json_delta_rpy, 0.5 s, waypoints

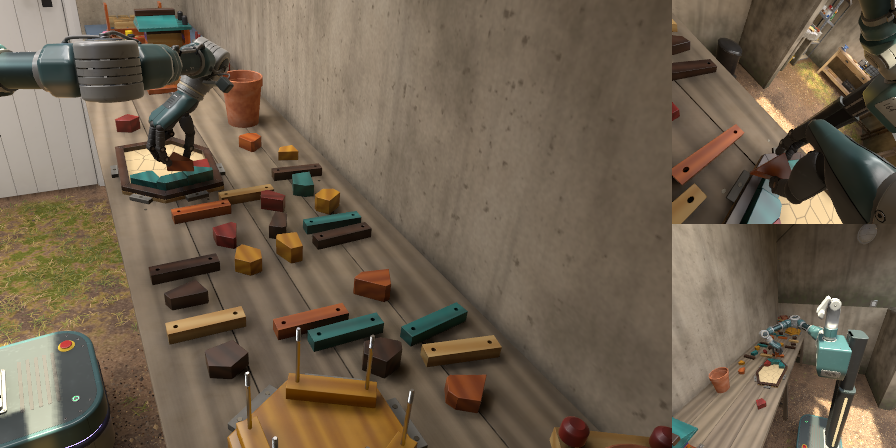R 443 -208 101, 0 -1 -100, -98 -18 0, 30, tips 15 21 124, 24 66 126, 6 67 126, -10 42 56, -22 41 52. Base. Camera 204 -1328 625, 43 73 -52, 88 -48 5

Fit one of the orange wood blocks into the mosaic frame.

{"arm": {"position": {"x": 37.5, "y": 144.2, "z": -5.1}, "rotation": {"roll": 0.4, "pitch": 0.3, "yaw": 5.7}, "grip": 0.16, "thumb": {"thumb_x": 0.2, "thumb_y": 11.6, "thumb_z": -2.0}, "index": {"index_x": -0.7, "index_y": -4.6, "index_z": -1.0}, "middle": {"middle_x": 0.0, "middle_y": -7.0, "middle_z": -2.0}, "ring": {"ring_x": -0.1, "ring_y": 0.4, "ring_z": -0.5}, "little": {"little_x": 0.0, "little_y": 1.0, "little_z": -1.0}}, "base": {"forward": 0.0, "left": -0.2, "turn_left": 0.0}}
